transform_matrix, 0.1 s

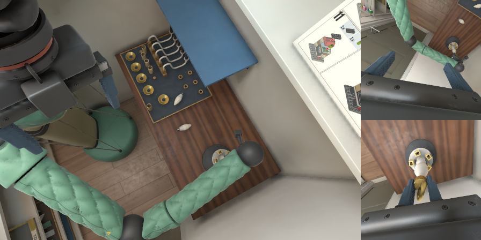R 858 -377 327, 0 0 -100, 97 26 0, 27. L 464 -316 933, -6 -28 -96, 83 51 -20, 110. Base. Camera 601 -400 1215, 5 24 -97, 99 -11 2
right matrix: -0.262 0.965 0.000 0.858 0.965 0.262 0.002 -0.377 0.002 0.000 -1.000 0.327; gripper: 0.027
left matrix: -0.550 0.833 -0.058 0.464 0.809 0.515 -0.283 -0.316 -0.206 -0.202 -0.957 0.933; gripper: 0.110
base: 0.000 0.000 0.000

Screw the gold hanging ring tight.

right matrix: -0.099 0.995 -0.001 0.859 0.995 0.099 0.003 -0.378 0.003 -0.001 -1.000 0.326; gripper: 0.052
